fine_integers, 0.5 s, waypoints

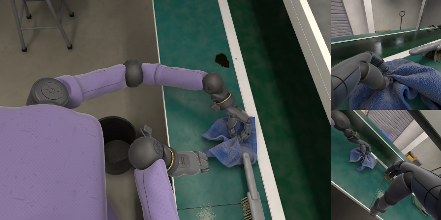R 523 -5 944, 0 0 -100, 100 0 0, 83, tips 17 -11 104, 26 92 107, 7 92 107. L 740 139 771, -11 -62 -78, -97 22 -4, 2, tips 18 -28 105, 26 -46 107, 7 -46 107. Camera 415 -280 1767, 9 48 -87, 99 -13 3
52293,-455,94416,-22205,-22216,21,8260,1666,-1082,10422,2632,9175,10657,718,9175,10657,74017,13860,77123,15889,-20250,6076,176,1814,-2836,10513,2632,-4572,10722,718,-4572,10721

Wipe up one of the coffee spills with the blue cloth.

52318,-402,94391,-22208,-22218,13,8260,1666,-1081,10422,2632,9174,10657,718,9174,10657,74039,24170,77287,17224,-21236,4856,0,2164,-6227,8797,2632,-2092,9102,718,-3069,9902
